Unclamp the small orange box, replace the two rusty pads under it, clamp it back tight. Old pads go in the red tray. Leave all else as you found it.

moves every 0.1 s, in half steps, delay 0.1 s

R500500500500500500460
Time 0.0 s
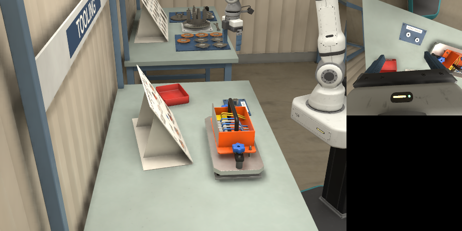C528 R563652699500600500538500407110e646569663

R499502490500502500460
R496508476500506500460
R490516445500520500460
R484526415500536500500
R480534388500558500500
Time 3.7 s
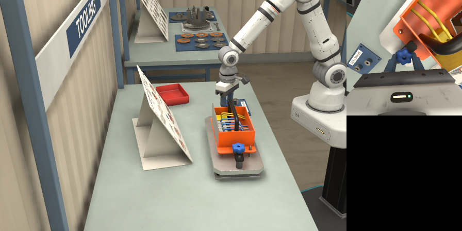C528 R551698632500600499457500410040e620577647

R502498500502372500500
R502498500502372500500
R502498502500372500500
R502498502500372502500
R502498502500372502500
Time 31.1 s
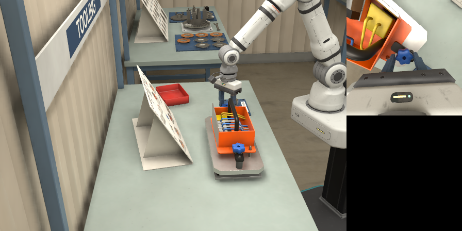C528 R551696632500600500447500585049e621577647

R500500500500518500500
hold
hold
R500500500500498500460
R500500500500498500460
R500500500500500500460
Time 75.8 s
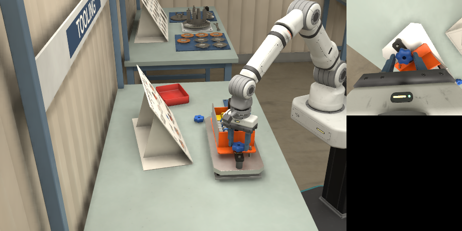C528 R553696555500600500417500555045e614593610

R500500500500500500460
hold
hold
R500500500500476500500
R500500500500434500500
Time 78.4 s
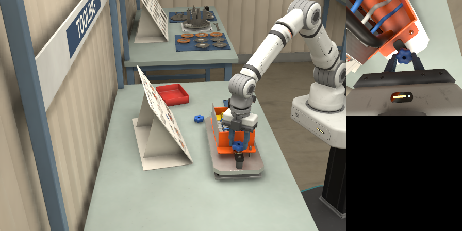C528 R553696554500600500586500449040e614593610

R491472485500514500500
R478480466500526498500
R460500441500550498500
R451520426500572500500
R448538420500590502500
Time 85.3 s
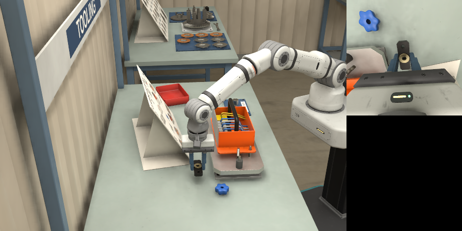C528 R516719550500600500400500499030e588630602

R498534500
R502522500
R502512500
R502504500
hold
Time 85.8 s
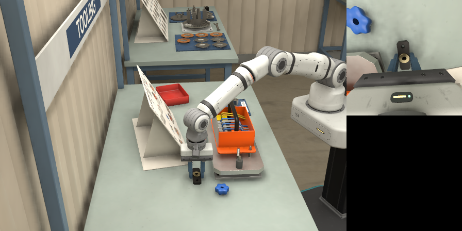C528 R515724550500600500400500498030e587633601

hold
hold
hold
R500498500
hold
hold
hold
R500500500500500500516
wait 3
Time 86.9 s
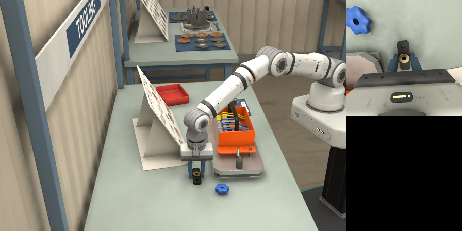C528 R515724550500600500400500499041e587633601

hold
hold
R500494500
R500480500
R502456502
R504426504
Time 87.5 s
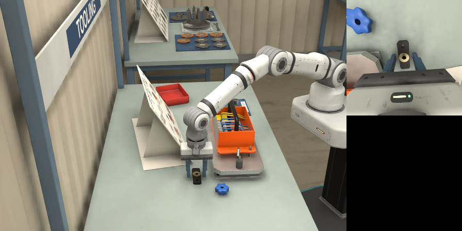C528 R515720550500600500400500499046e587631601

R507400509
R513378515
R524370528
R537374543
R552386558
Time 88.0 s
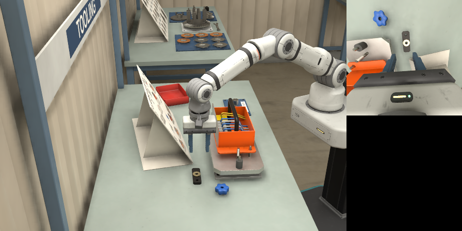C528 R520692555500600500400500498046e595612608

R565402573
R574420584
R581438594
R587454599
R591468603
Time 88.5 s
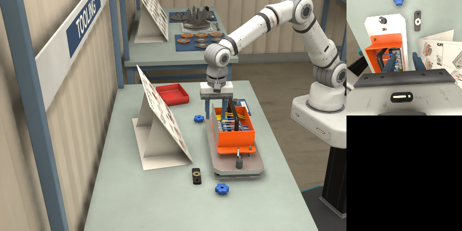C528 R538673576499600499400499499046e614586624

R583486596
R566512577
R544536551
R522552526
R507550509
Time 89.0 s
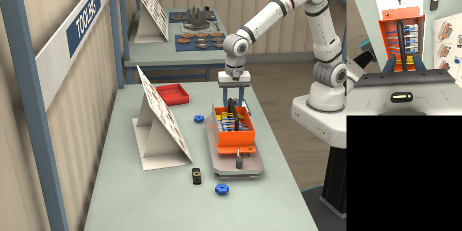C528 R552676593500600499400500499046e626577634

R500538500
R500522500
hold
hold
hold
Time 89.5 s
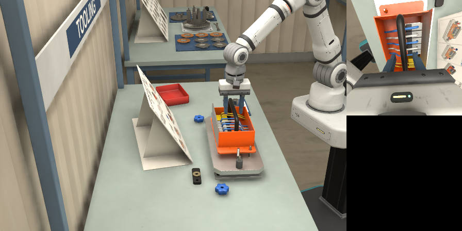C528 R552682593500600500400500499046e624578633

hold
hold
R500500500500500500460
R500500500500500500460
R500500500500500500460
R500500500500500500461
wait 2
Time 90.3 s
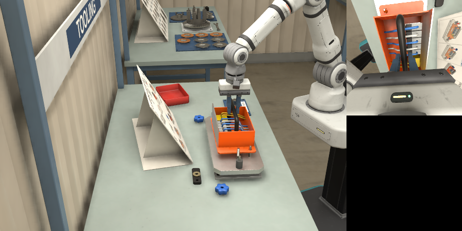C528 R552682593500600500400500499016e624578633

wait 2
R500498500
R498492500
R496486500
R488482499
R482478499
R480474500
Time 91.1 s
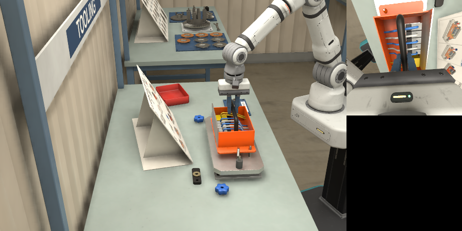C528 R551681593501600500400501498015e623578633

R482470501
R490460499
R498448498
R504424494
R507420483
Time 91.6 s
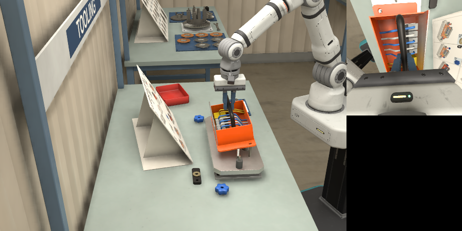C528 R548675593500600500400500499016e624578634

R511426459
R517444431
R523456405
R528466394
R528474390
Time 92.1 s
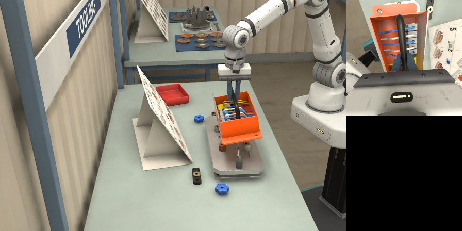C528 R552662578500600500400500499016e626579628

R528480390
R528486390
R528488390
R528490390
R528492390
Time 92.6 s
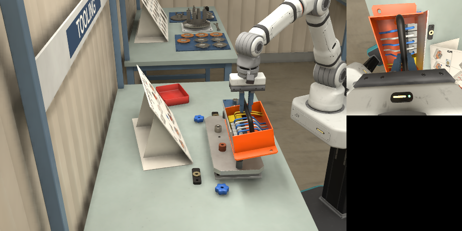C528 R558661549500600500400500499016e623586613

R528494390
R528492390
R528494390
R526500396
R523516405
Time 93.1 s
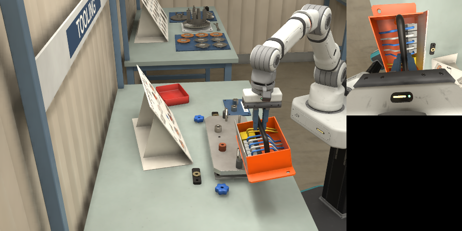C528 R565662521500600501400500499016e620600595

R520538421
R514564441
R511580459
R506586476
R505578488
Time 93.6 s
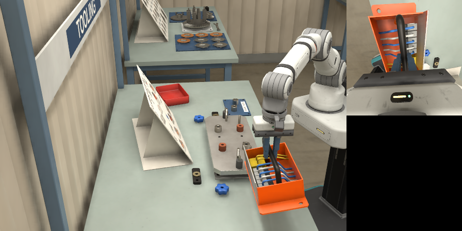C528 R569680504500600500400500499016e618614583

R502562498
R502542502
R502524504
R504514504
R510508505
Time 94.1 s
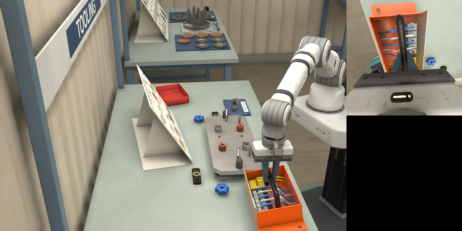C528 R569696503500600500400500499016e618618581

R514506503
R518504503
R516518503
R514508503
R508506505
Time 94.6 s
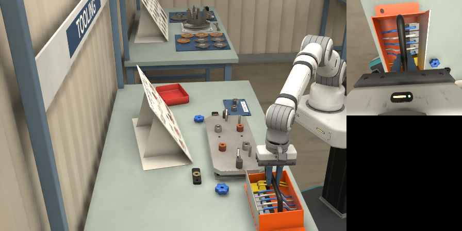C528 R573699503499600499400499499015e619616581

R504500504
hold
hold
R502488502500500500500
hold
hold
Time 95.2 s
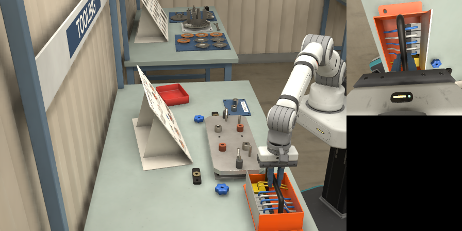C528 R573700503499600500400499498016e620616581

hold
R502486502
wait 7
R502498502500500500540
R502498502500500500540
R502498502500500500540
R500504502500500500540
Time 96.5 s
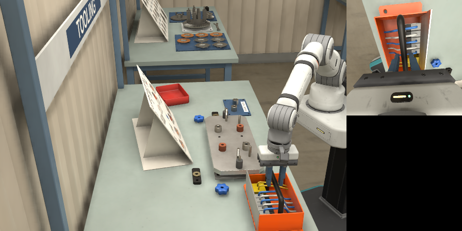C528 R574699503499600499400499499035e620616581

R500504502500500500537
hold
hold
hold
hold
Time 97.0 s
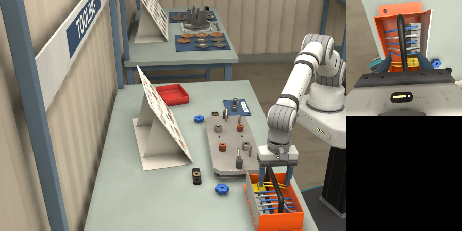C528 R573699504499600499400499499072e620615582

R502494500502500500500
R502484502502500498500
R502464504
R499444512
R491442539
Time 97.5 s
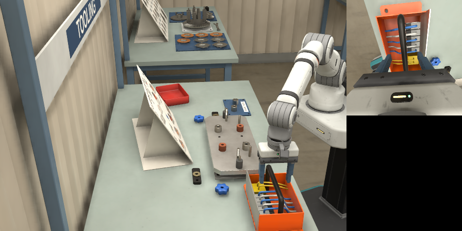C528 R574693504500600500400500499072e620613583

R482452577
R472470610
R470482628
R470494634
R468500634
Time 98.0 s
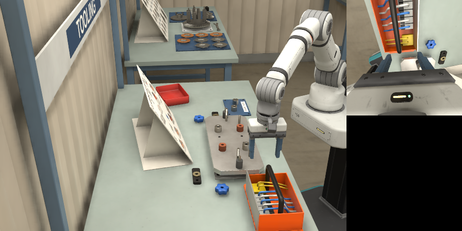C528 R567686530500600500400500499072e621595600

R468504634
R468508634
R470510634
R468510634
R468510634
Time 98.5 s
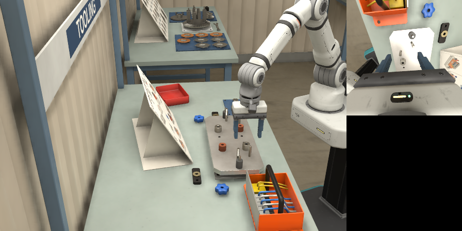C528 R559688564500600499400500499072e621584618

R468508632
R473508618
R479506599
R485506569
R489502541
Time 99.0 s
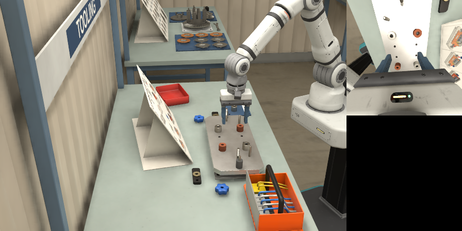C528 R553690591500600499400500499072e620580630

R495500518
R498500506
hold
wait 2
R509502513500500500472
R520508530
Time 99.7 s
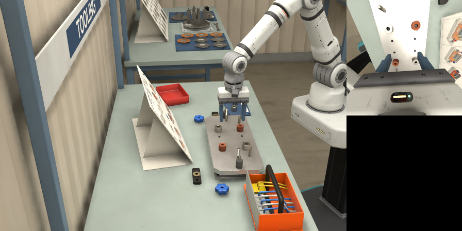C528 R552690593500600500400500499072e621580632

R536516559
R548526578
R546550576
R538570559
R520574532
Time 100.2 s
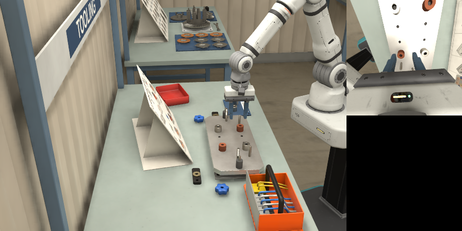C528 R561698609500600500400500499044e624577638

R507562513
R500542502
R500526500
R500510500
hold
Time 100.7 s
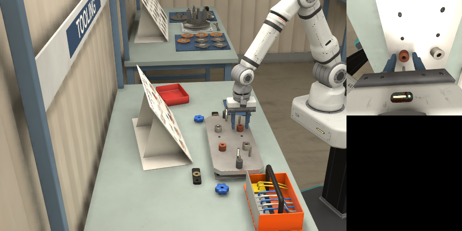C528 R563710611500600500400500499044e618580636

hold
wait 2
R502498498500500502460
R502498498500500502460
R502500498500500500460
R500500498500500500462
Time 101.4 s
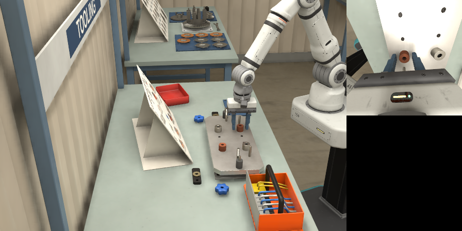C528 R563710611499600500400499499034e619580636

hold
hold
hold
R500498500
R500488500
R500474500
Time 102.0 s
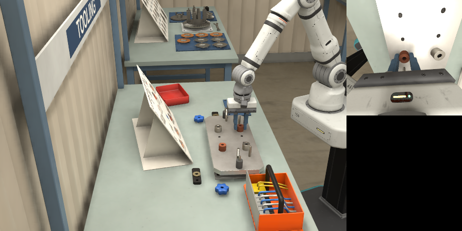C528 R563709611500600500400500498027e619580636

R500454502
R495440508
R482430529
R464428553
R444442580
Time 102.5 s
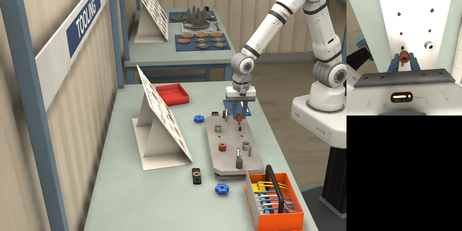C528 R560695616499600500400499498027e626575641

R435464597
R428488607
R428500609
R426510609
R428514607
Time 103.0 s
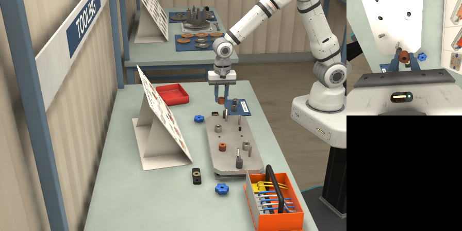C528 R542691642500600499400500499027e618578651

R428520607
R428524607
R426528607
R426528605
R428528605
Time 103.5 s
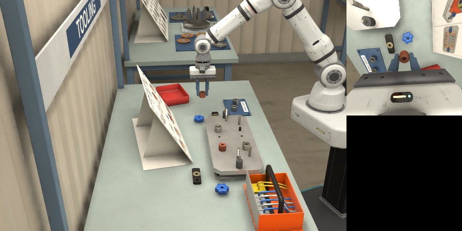C528 R524697668500600499400500499027e603588661

R430528605
R428530605
R426530605502500500500
R428528603
R430526601
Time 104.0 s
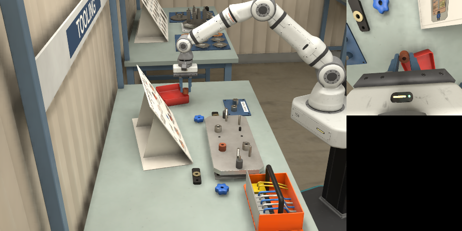C528 R506704694500600500400500499027e588605674

R441522586
R453518569
R471512542
R484508525
R493502510
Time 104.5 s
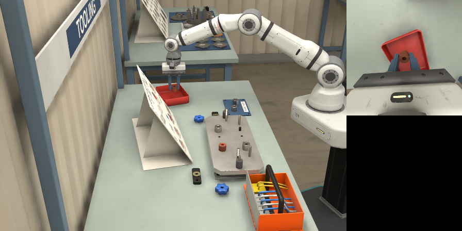C528 R496708709500600500400500499027e580619683

hold
hold
R500500500
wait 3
R500510500
R500522500
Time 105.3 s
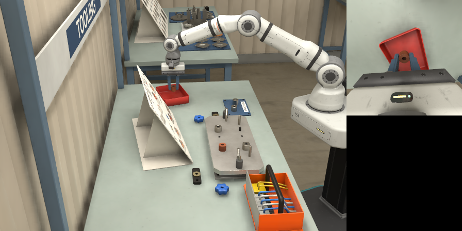C528 R495708710500600500400500499027e580620683

R500544502
R500556504
R502554504
R500538502
R500522500
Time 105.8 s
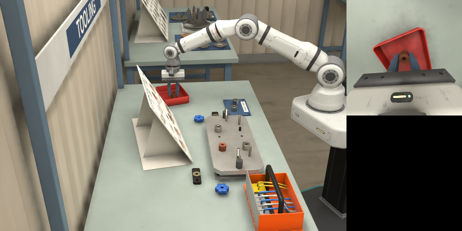C528 R495720711500600500400500499027e577625684

R500514500
hold
R502504500
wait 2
R500500500
hold
